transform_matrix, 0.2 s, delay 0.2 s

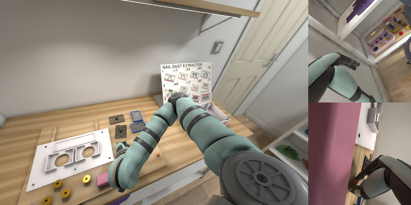R 417 -174 819, 22 -67 -71, 95 31 0, 2, tips 13 28 104, 13 49 105, 6 37 55. L 70 332 469, 0 0 -100, -100 0 0, 81, tips 13 10 103, 18 -89 104, 3 -89 105. Base. Head -37 31. Camera 161 -53 1325, 58 -52 -63, -59 -80 11
right matrix: -0.218 0.951 0.217 0.417 0.675 0.308 -0.670 -0.174 -0.704 0.001 -0.710 0.819; gripper: 0.002; thumb: 0.013 0.028 0.104; index: 0.013 0.049 0.105; middle: 0.006 0.037 0.055
left matrix: 0.000 -1.000 -0.003 0.070 -1.000 0.000 0.002 0.332 -0.002 0.003 -1.000 0.469; gripper: 0.081; thumb: 0.013 0.010 0.103; index: 0.018 -0.089 0.104; middle: 0.003 -0.089 0.105
base: 0.000 0.000 0.000
head: -0.645 0.542

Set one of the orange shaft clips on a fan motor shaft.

right matrix: -0.219 0.951 0.217 0.417 0.676 0.308 -0.670 -0.173 -0.704 0.000 -0.710 0.821; gripper: 0.000; thumb: 0.014 0.038 0.101; index: 0.015 0.040 0.102; middle: 0.006 0.038 0.052
head: -0.644 0.542
